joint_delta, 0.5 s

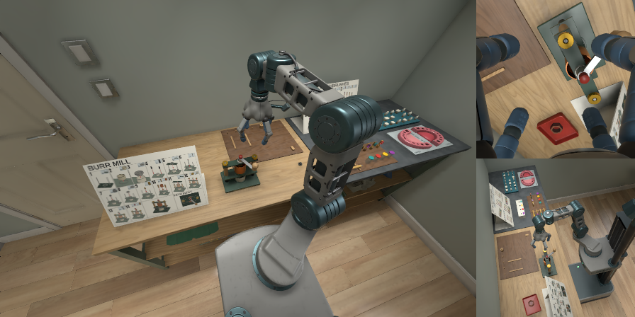R joints 57 -70 5 88 -1 86 -94, 491 -60 1119, 0 0 -100, -31 95 0, 99, tips 0 -59 157, 59 0 158, 0 59 157, -59 0 157. Torso joints 594. Base. Head -15 50. Camera 14 143 1561, 62 -17 -76, -26 -97 0

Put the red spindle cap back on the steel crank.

done
